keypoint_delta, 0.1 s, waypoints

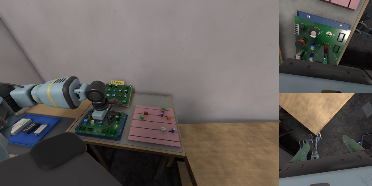R 424 255 -94, 0 100 0, 85 0 -53, 110. L -177 433 320, 1 100 0, -14 0 -99, 11. Base. Head 32 36. Camera 473, 0 59 81, 100 0 0

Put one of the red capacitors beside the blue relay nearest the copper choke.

R500500500 L500504500501500511498500490 B499500500 E499500
